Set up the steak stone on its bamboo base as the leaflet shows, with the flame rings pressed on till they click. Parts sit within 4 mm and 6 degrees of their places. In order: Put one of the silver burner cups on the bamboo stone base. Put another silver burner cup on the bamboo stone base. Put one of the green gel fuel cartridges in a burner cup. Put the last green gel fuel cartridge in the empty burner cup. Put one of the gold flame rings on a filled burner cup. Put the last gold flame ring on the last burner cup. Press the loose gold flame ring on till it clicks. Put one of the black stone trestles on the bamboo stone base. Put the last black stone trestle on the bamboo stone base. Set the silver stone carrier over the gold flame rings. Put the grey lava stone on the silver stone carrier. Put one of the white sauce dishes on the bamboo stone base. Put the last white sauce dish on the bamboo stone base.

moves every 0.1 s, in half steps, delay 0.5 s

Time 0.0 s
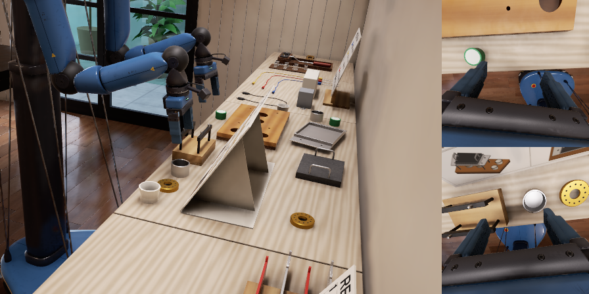C523 R483624560515599507474510404094e398589563 L501624664523597495453507412094e411592667

hold
R497498496
R495494491500504498500
R489486477497508494500
R483478466495512491500
R475470451494516489500
R466462436492522487500
R461456425489526483500
R458452419487528482500
R457452417487530484500
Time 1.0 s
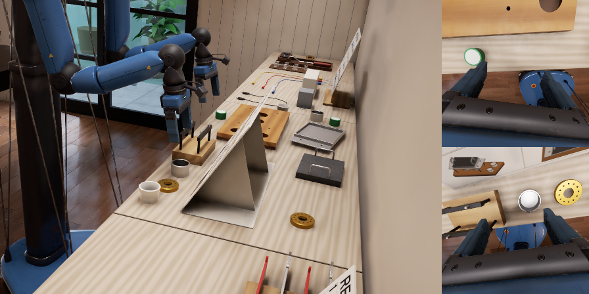C523 R481622555519598504469510405094e394590563 L501625664523597495453507412094e411592667

R457452417486530486500
R456452418484530486500
R456450418484530486500
R456450418484532486500
R455450416482532487500
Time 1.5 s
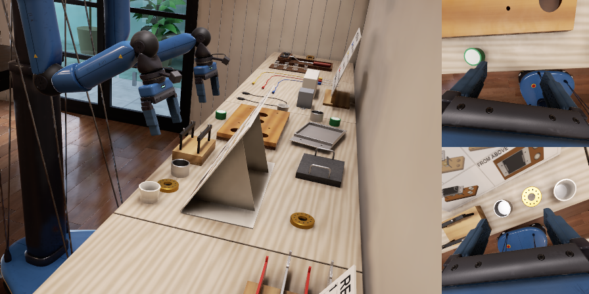C523 R470610535533594488448508415094e383591563 L501624664523597495453507412094e411592667

R455450416482530488500
R453450416480530491500
R453450416480532491500
R451448414478532491500
R451448416479530493500
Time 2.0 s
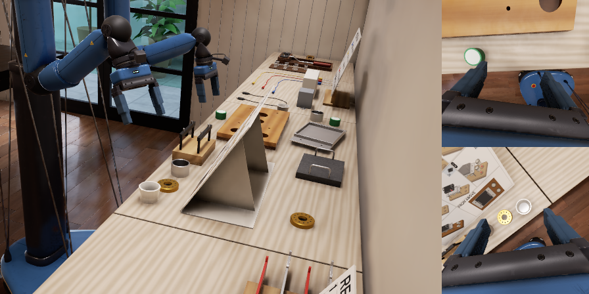C523 R458596512539585464427505432094e377592564 L501624664523597495453507412094e411592667

R454452422481526495500
R462458431483522496500
R468466444486518498500
R478476461488514498500
R486484476492510499500
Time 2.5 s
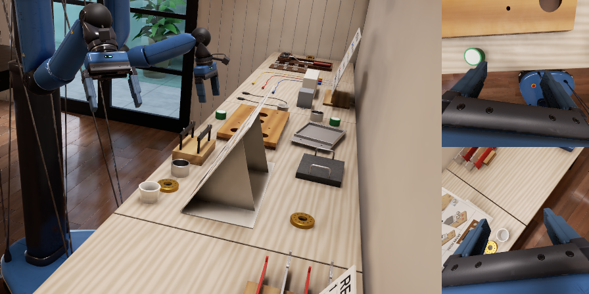C523 R444581487531572438410502457094e379592562 L501624664523597495453507412094e411592667

R492492489
hold
hold
hold
B501503500
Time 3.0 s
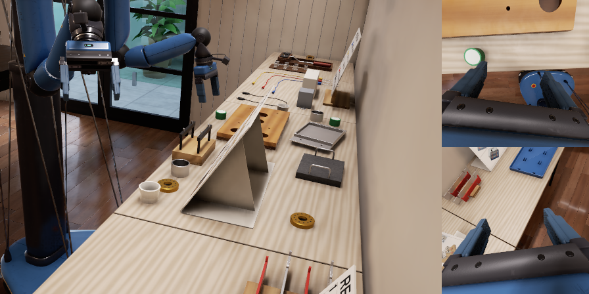C523 R437574476524565427405500469094e381591558 L501624664523597495453507412094e411592667

B505510498
R502498502 B509520496
B513531495
B517540494
B521547492
B524553491
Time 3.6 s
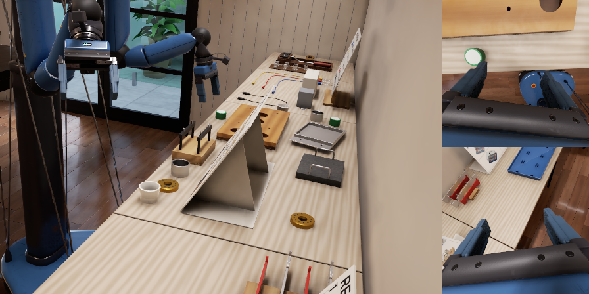C523 R437574477523565427405500470094e383591560 L502624665523597495452507412094e412592668

B526557491
B526559490
B526559490
B526558490
B525556491
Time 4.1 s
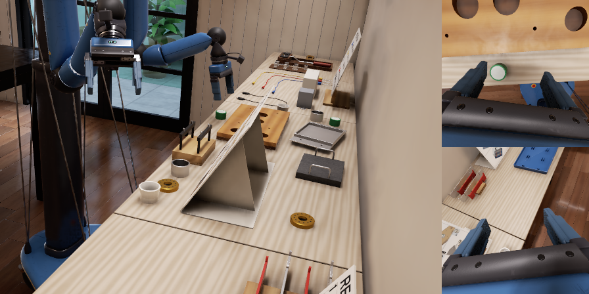C523 R451574493522564427404500472094e399591577 L520624679523597495450507414094e431592685

B523552491
B520545492
B517537494
B513528496
B508519497
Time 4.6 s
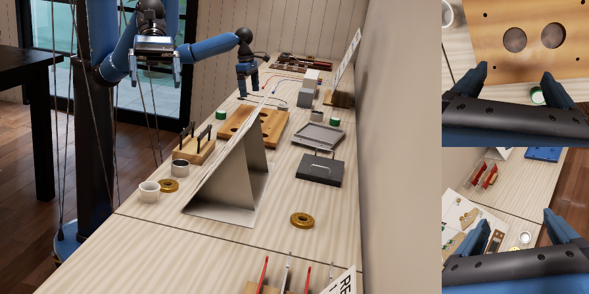C523 R473573517518564426403500476094e421591601 L550625701522597494447507416094e458592707

B503509498
hold
hold
hold
hold
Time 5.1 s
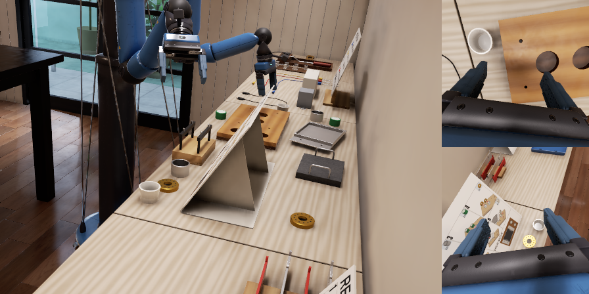C523 R484573528517564425403500478094e435591615 L564625710522597493445506417094e474592720

hold
hold
hold
hold
hold
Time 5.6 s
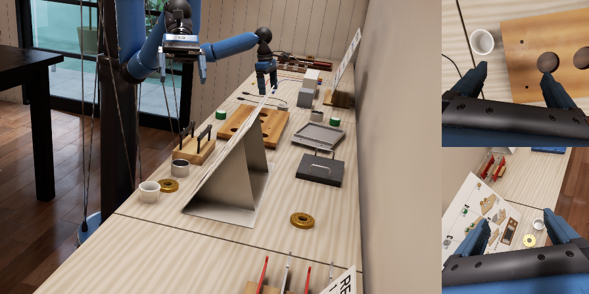C523 R483574527517565426403500478094e435591615 L563624709523597493445507417094e474592720

L506498501500500498500
L517500502497498497500
L530502503494496493500
L542502504491494490486
L559500506488492486500
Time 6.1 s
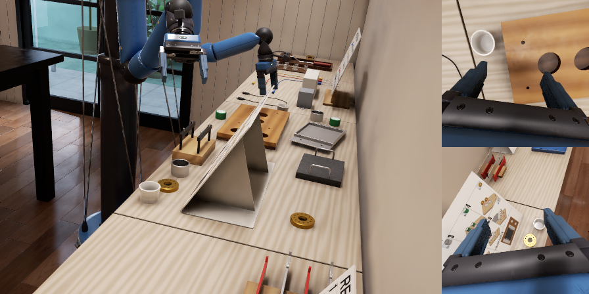C523 R483574528517564425403500478094e436591615 L563624710522597493445507417094e474592721

L574500509485490481500
L589500510482488478500
L597500510482488476500
L601502511483488473500
L602504513485490473500
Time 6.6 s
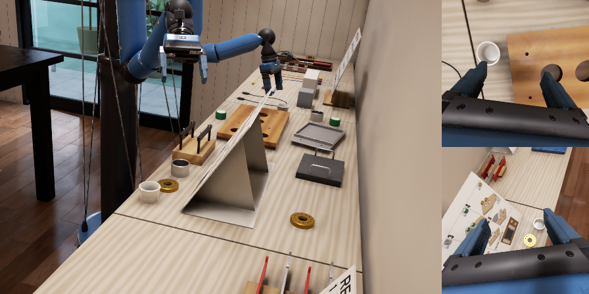C523 R483574528517564425403500478094e436591615 L573625711530595488449506414084e479592720

L593508511486490475500
L580512508489492478500
L560516502492494483500
L543518500495496489500
L525518500497498495500
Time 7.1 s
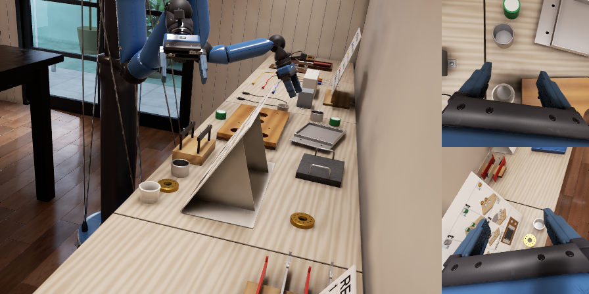C523 R483574528517564425403500478094e436591615 L599626714552583478459502409080e490591721

L512514499
L504508499500500498500
hold
hold
hold
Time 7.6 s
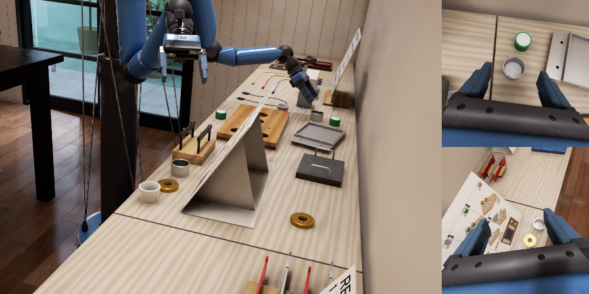C523 R483574528517564425403500478094e436591615 L615630715563574476464500407080e498589722

L500504498
L501510496
L506520492
L512528491
L517532492
L519532491
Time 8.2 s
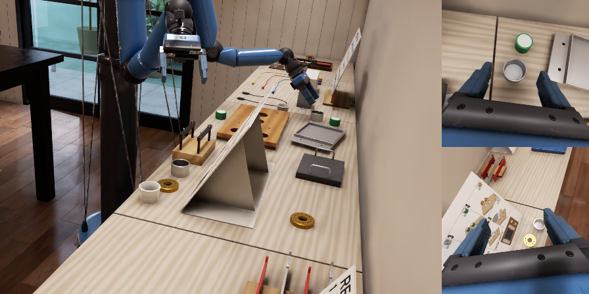C523 R483574528517564425403500478094e436591615 L615631714564573475464500407080e498589722

L517530494
L515524494
L513518495
L509516496
L506508499
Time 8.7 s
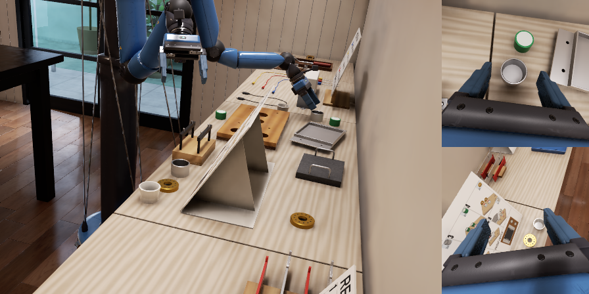C523 R483574528517564425403500478094e436591615 L618638713564573475464500407080e502588722

L504504499
hold
hold
L500500500500500500460
L500500500500500500460
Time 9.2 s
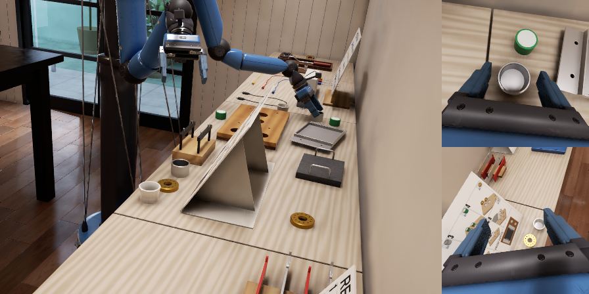C523 R483574528517564425403500478094e436591615 L622644711564573475464500407080e506586722

L500498500500500500460
hold
L498500500500500500460
L498500500500500500460
L500500500500500500490
L500500500500500500490
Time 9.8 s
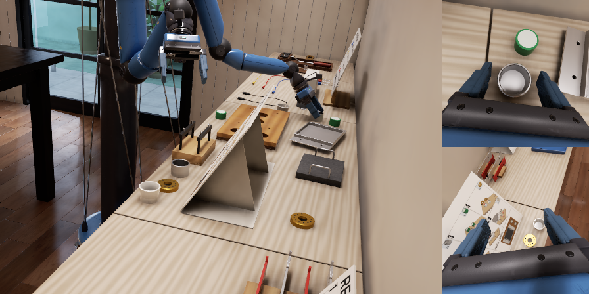C523 R483574528517564425403500478094e436591615 L622645711564573475464500407069e507586722

L500500500500500500490
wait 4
L500492500
L498484499
L495470497
L486462495
L469458491500502500500
L451460483
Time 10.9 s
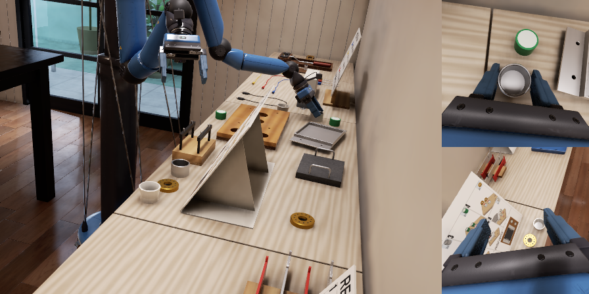C523 R483574528517564425403500478094e436591615 L622644711564573475464500407054e506586722

L430464476500504500500
L413470470500506500500
L403476466500506500500
L401482464500508500500
L401486464500508500500
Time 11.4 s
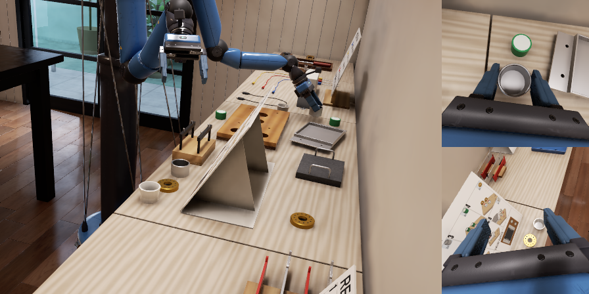C523 R483574528517564425403500478094e436591615 L617636709563573475463500407054e498589721

L399490465500510500500
L399496465498512500500
L401500464498512500500
L408504467500512500500
L419512470500512500500
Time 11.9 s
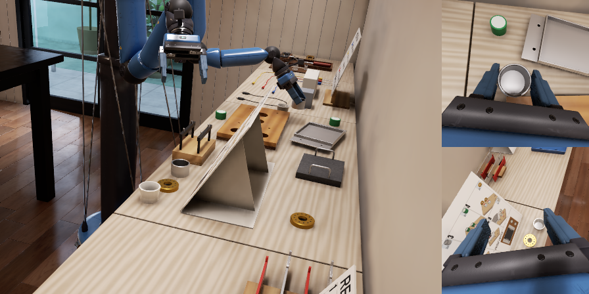C523 R483574528517564425403500478094e436591615 L593629701562573472459500409054e474592721

L437522478498510500500
L457526485498508500500
L477524491
L493518496
L500510500
